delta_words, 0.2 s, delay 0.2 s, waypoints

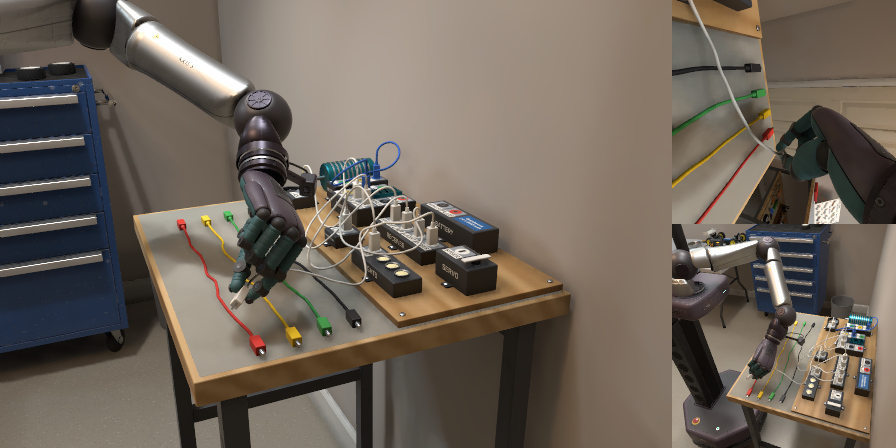R -108 316 656, -47 75 -46, 70 0 -72, 0, tips 4 42 121, 18 54 124, 6 45 63, -10 43 56, -22 42 51. Base. Camera 1190, -1 34 94, 100 2 0

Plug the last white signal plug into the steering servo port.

R right 34 up 35 away 15 tipaway 8 cw 3 tipright 8t512505500i500492498m500500500r500500500l500500500 B500500500
